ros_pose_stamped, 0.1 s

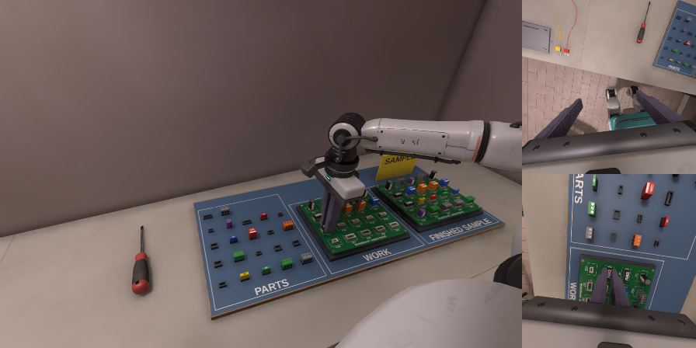R 360 -494 54, 1 0 -100, 91 -41 1, 10. L 350 129 396, 0 0 -100, 0 -100 0, 128. Base. Head -42 34. Camera 135 -60 525, 61 -56 -57, -68 -74 0
right_pose: {position: {x: 0.3595, y: -0.4945, z: 0.0543}, orientation: {x: 0.841, y: 0.541, z: 0.002, w: 0.003}}
right_gripper: {position: 0.0097}
left_pose: {position: {x: 0.3499, y: 0.1294, z: 0.3960}, orientation: {x: 1.000, y: 0.000, z: 0.000, w: 0.000}}
left_gripper: {position: 0.1280}
base: {forward: 0.0000, left: 0.0000, turn_left: 0.000}
head: {pan: -0.741, tilt: 0.601}

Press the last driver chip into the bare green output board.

right_pose: {position: {x: 0.3595, y: -0.4945, z: 0.0553}, orientation: {x: 0.841, y: 0.542, z: 0.002, w: 0.003}}
right_gripper: {position: 0.0297}
left_pose: {position: {x: 0.3499, y: 0.1296, z: 0.3958}, orientation: {x: 1.000, y: 0.000, z: 0.000, w: 0.000}}
base: {forward: 0.0001, left: 0.0000, turn_left: 0.000}
head: {pan: -0.740, tilt: 0.601}
